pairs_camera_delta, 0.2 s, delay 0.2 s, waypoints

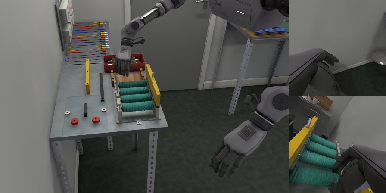R -94 -132 1414, -1 88 47, -21 45 -87, 41, tips 15 19 124, 23 75 125, 5 74 126, -13 75 122, -34 75 110. L 254 188 783, -3 81 58, 88 -25 39, 96, tips 15 12 123, 26 -105 124, 5 -106 125, -16 -106 122, -40 -102 103. Base. Camera 836, 2 -81 -58

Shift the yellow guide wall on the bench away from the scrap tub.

R: position x=-24 y=-9 z=+4 rotation rx=-0.4 ry=+13.1 rz=+11.2 grip=+1 thumb thumb_x=+0 thumb_y=+0 thumb_z=+0 index index_x=+0 index_y=+0 index_z=+0 middle middle_x=+0 middle_y=+1 middle_z=+0 ring ring_x=+0 ring_y=+0 ring_z=+0 little little_x=+0 little_y=+0 little_z=+0 | L: position x=+1 y=+0 z=+0 | base forward=+0 left=+0 turn_left=+0.0
